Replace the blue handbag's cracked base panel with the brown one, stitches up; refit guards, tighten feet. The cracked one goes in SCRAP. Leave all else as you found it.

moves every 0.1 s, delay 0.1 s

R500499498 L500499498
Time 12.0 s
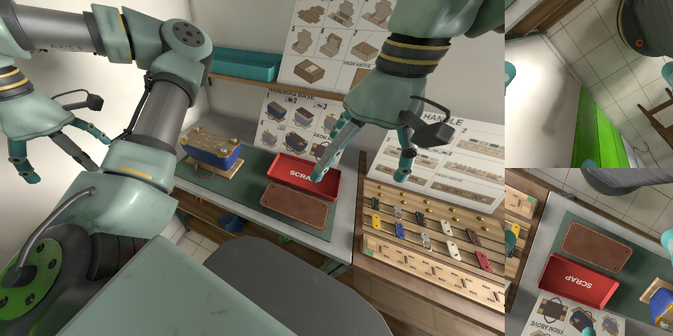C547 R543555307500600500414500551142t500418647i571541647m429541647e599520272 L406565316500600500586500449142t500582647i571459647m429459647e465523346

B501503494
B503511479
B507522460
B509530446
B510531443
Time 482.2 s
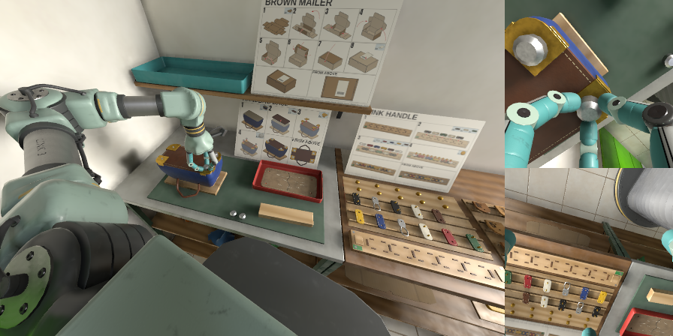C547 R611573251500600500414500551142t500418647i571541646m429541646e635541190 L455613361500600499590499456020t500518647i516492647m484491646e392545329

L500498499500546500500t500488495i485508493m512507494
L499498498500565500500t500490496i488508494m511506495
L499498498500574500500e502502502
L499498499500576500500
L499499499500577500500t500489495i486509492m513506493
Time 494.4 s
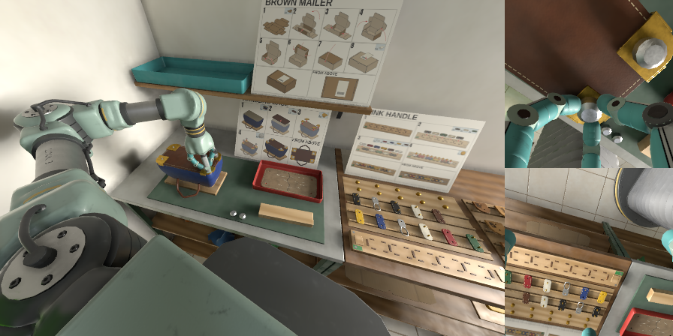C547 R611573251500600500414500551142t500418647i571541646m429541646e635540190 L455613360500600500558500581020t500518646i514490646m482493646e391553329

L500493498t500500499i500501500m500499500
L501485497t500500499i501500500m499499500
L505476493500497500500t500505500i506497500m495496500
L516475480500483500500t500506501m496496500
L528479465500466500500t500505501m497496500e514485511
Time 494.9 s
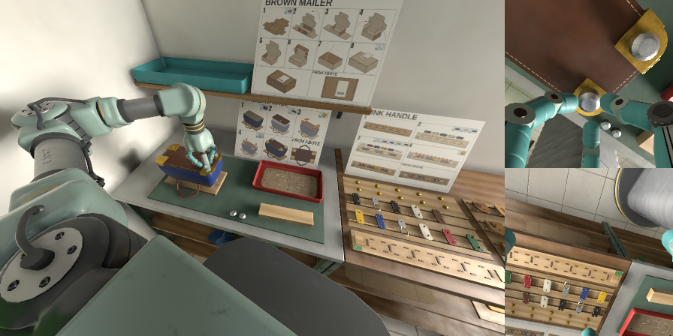C547 R611573251500600500414500551142t500418647i571541646m429541646e635540190 L455609359500600500557500582029t500522646i518489646m479491646e391552329

L537487453500451500500i503499500e519481515
L541493447500443500500
L542501446500440500500t500501500m500499500
L542508446500439500500
L536521453499437500500
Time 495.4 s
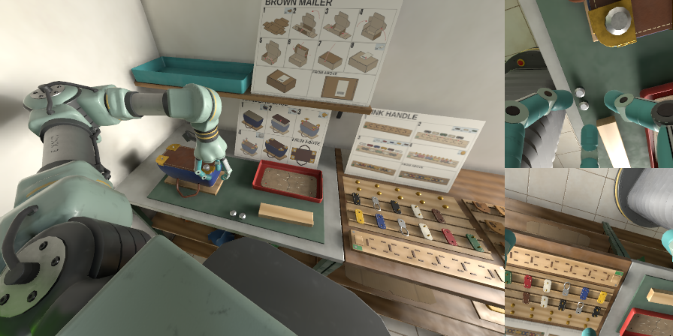C547 R611573251500600500414500551142t500418647i571541646m429541646e635540190 L470605342500600501495499600036t500526647i522487646m477487646e398545335

L526541465499434500500
L515559479499433499500
L506570490500437499500
L501568495500449499500
L499559498500467499500
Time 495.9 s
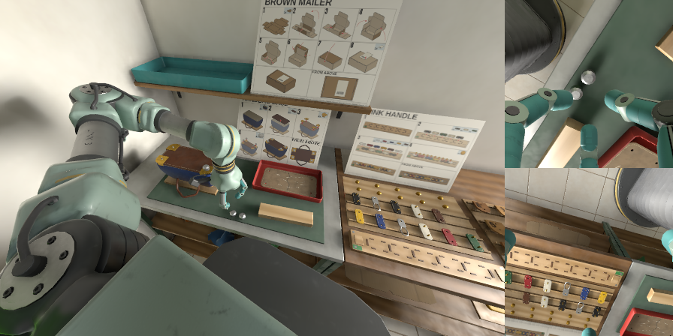C547 R611573251500600500414500551142t500418647i571541646m429541646e634540190 L478624331499600500421499561036t500526647i523487646m477487646e411548343

L499544499
L499526499
hold
hold
hold
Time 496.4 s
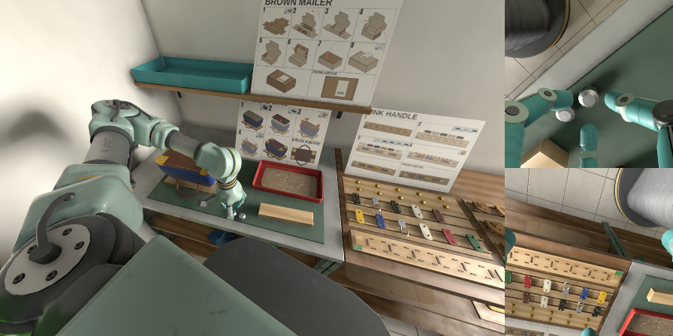C547 R611573251500600500414500551142t500418647i571541646m429541646e635540190 L478638330500600500410500543036t500526647i523487646m477487646e413557344

hold
L501508500
L502516501t500496500i497502500m503502500
L502522501t500495500i496502500m504502500
L501521501t500495500i496502500
L500515500t500495500i496502500m504502500
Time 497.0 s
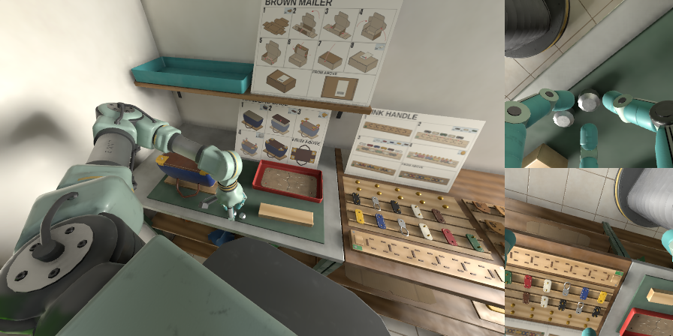C547 R611573251500600500414500551142t500418647i571541646m429541646e635540190 L479643331500600500410500543029t500522647i520488646m480489646e414561345

L500508499t500495500i496502500m504502500
Lt500495500i496503500m504502500
Lt500499500i496503500m504502500
Lt500497499i497502499m502501499
Lt500493497i492504496m508504496
L499495499t500488495i488507493m512507493
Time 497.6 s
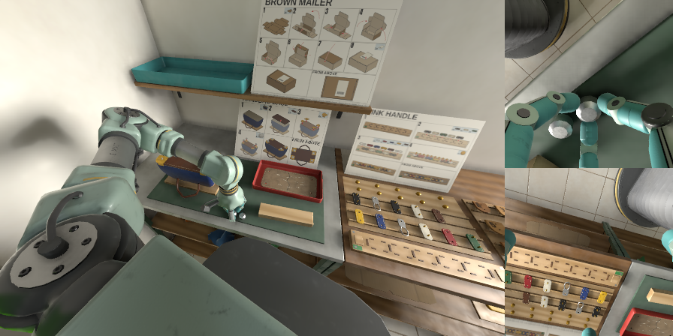C547 R611573251500600500414500551142t500418647i571541646m429541646e635540190 L479646331500600500410500543021t500518647i516491647m484491647e415562345

L499487499t500488495i487507493m513508493
L499475499t500489495
L499463500
L500452499500496500500t500492495i490507494m511506494
L500444499500487500500t500493497i492505496m509505496
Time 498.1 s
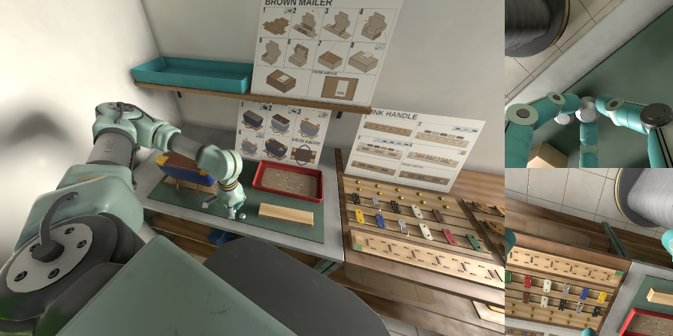C547 R611573251500600500414500551142t500418647i571541646m429541646e635540190 L479639331500600500410500543019t500516647i515491646m484491646e414559344

L500440499500474500500
L499440500500461501500t500492497i490505495
L496442502500451501500t500491496i489506495m510506495
L491445506500446501500t500490495i488507493m512507493
L483453514500444500500i487508493m513508493
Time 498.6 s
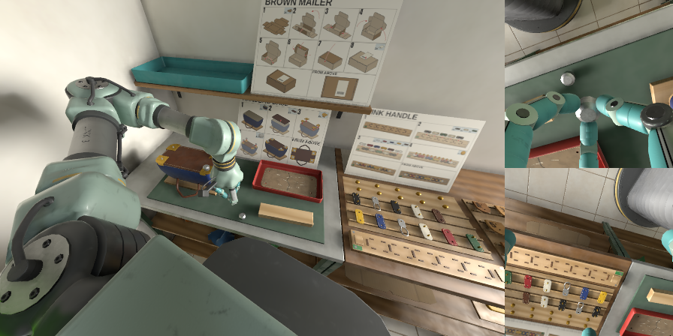C547 R611573251500600500414500551142t500418647i571541646m429541646e634540190 L479616331500600500400500502019t500517646i516491646m484491646e411545343

L473464523500444500500t500490495
L464477530500443500500i487507493
L459487534500443500500t500492496i489506495m510506495
L457494536500443500500t500493497i491505496m508505496
L457498537500444500500e469509477
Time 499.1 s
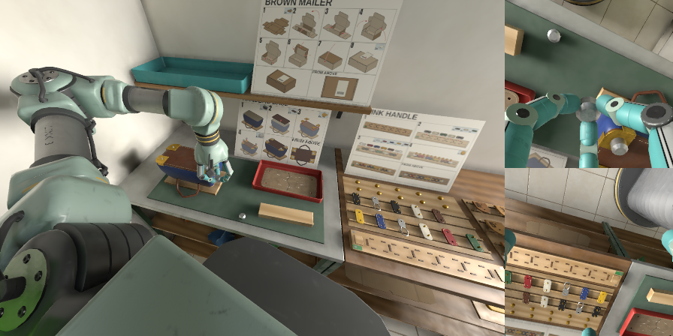C547 R611573251500600500414500551142t500418647i571541646m429541646e635540190 L468605341500600500427500432019t500517646i516491646m484491646e400538335

L457499537500444500500e474509479
L457499537500444500500e477512481
L457499537500443500500e481515484
L456499537500443501500
L456499537500443501500
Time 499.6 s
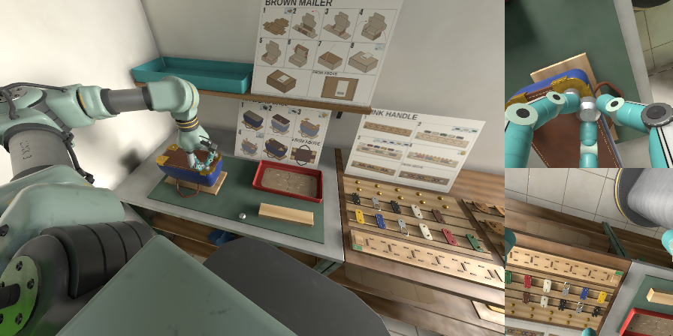C547 R611573251500600500414500551142t500418647i571541646m429541646e635540190 L449605358501600499503499400019t500517646i516491646m484491646e387544325

L456499537501444501500
L457499536501444501500
L457499536501444501500t500491496i489506494m511506494
L457499536501444500500t500492497i490505495m509506496
L457498537501443500500t500491496i489506494m511506495
